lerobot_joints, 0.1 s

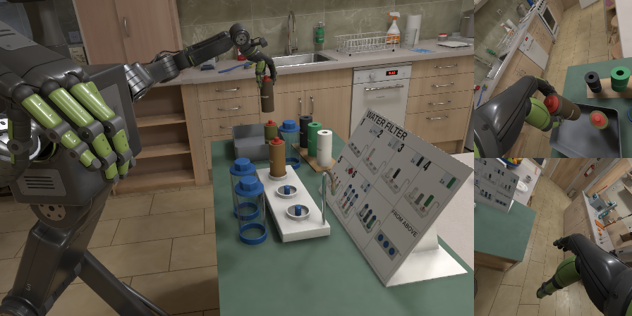R joints 38 111 6 117 112 -87 27, 308 -381 463, 0 0 -100, 100 0 0, 96, tips 15 -12 123, 21 106 124, 4 106 125, -13 107 122, -28 104 102. L joints 125 97 -106 82 62 -77 37, 372 701 278, 2 -1 -100, -61 -79 -1, 43, tips 15 -17 124, 24 -76 125, 6 -75 125, -10 -42 56, -22 -42 51. Torso joints 442. Base. Camera 543 -652 595, -21 88 -42, 98 19 -9
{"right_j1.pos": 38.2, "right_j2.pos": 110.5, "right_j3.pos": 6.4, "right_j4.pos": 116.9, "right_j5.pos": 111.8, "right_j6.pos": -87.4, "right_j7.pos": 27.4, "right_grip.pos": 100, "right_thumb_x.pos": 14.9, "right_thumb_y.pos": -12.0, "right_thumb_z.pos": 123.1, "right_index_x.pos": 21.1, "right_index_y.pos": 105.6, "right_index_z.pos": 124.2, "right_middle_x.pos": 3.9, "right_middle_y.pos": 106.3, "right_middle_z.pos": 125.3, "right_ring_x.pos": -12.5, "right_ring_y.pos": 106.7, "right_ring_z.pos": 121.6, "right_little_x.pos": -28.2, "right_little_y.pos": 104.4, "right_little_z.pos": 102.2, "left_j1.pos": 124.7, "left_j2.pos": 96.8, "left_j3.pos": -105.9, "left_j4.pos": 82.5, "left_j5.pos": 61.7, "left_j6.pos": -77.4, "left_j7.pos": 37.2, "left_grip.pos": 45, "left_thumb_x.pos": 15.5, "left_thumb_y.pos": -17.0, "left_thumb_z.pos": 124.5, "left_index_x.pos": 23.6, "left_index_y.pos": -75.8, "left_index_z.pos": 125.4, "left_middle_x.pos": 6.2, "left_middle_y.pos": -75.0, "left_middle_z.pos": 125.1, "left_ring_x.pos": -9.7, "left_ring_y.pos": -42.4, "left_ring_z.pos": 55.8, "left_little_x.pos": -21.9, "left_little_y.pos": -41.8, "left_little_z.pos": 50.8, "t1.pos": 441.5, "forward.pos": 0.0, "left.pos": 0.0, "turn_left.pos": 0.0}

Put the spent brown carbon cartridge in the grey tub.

{"right_j1.pos": 38.3, "right_j2.pos": 110.5, "right_j3.pos": 6.4, "right_j4.pos": 116.9, "right_j5.pos": 111.8, "right_j6.pos": -87.4, "right_j7.pos": 27.4, "right_grip.pos": 100, "right_thumb_x.pos": 14.9, "right_thumb_y.pos": -12.0, "right_thumb_z.pos": 123.1, "right_index_x.pos": 21.1, "right_index_y.pos": 105.6, "right_index_z.pos": 124.3, "right_middle_x.pos": 3.9, "right_middle_y.pos": 106.3, "right_middle_z.pos": 125.3, "right_ring_x.pos": -12.6, "right_ring_y.pos": 106.7, "right_ring_z.pos": 121.6, "right_little_x.pos": -28.2, "right_little_y.pos": 104.3, "right_little_z.pos": 102.2, "left_j1.pos": 124.3, "left_j2.pos": 97.1, "left_j3.pos": -106.1, "left_j4.pos": 82.7, "left_j5.pos": 61.7, "left_j6.pos": -76.7, "left_j7.pos": 37.4, "left_grip.pos": 30, "left_thumb_x.pos": 18.3, "left_thumb_y.pos": -47.2, "left_thumb_z.pos": 116.3, "left_index_x.pos": 21.8, "left_index_y.pos": -59.6, "left_index_z.pos": 121.7, "left_middle_x.pos": 5.9, "left_middle_y.pos": -61.0, "left_middle_z.pos": 120.2, "left_ring_x.pos": -9.8, "left_ring_y.pos": -41.8, "left_ring_z.pos": 55.9, "left_little_x.pos": -21.6, "left_little_y.pos": -41.8, "left_little_z.pos": 50.7, "t1.pos": 441.6, "forward.pos": 0.0, "left.pos": 0.0, "turn_left.pos": 0.0}
